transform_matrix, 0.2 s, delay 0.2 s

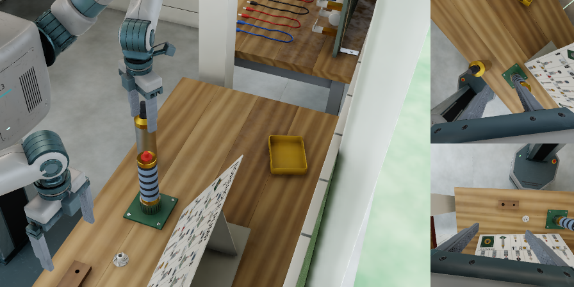R 542 -313 266, 0 0 -100, 0 100 0, 128. L 474 89 273, -1 0 -100, 92 -40 -1, 69. Base. Camera 1119 -796 1221, -32 65 -69, 89 46 2
right matrix: -1.000 0.000 -0.002 0.542 0.000 1.000 0.000 -0.313 0.002 0.000 -1.000 0.266; gripper: 0.128
left matrix: 0.401 0.916 -0.007 0.474 0.916 -0.401 0.002 0.089 -0.001 -0.007 -1.000 0.273; gripper: 0.069
base: 0.000 0.000 0.000

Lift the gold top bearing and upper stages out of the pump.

right matrix: -1.000 0.000 -0.001 0.542 0.000 1.000 0.000 -0.313 0.001 0.000 -1.000 0.266
left matrix: 0.401 0.916 -0.003 0.521 0.916 -0.401 -0.001 0.024 -0.002 -0.002 -1.000 0.242
